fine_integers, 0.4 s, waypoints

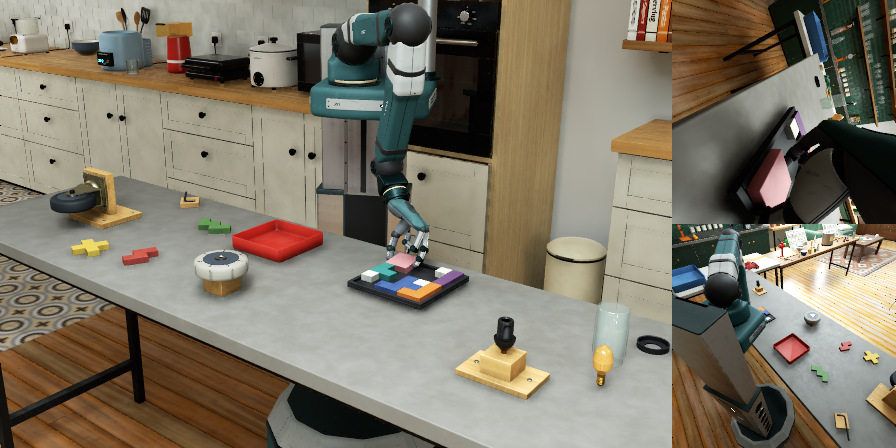R 380 183 882, 41 -21 -89, 46 89 0, 39, tips 15 9 125, 15 81 126, 6 45 63. Base. Camera 2084 397 1561, -92 -20 -33, -21 98 -1
38007,18291,88205,6267,25963,-1520,3938,1488,894,12458,1501,8132,12555,623,4532,6337,0,0,0

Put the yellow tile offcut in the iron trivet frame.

37949,18308,88231,6205,26001,-1489,4699,1491,480,12457,1499,8834,12553,623,4532,6937,-3,0,10
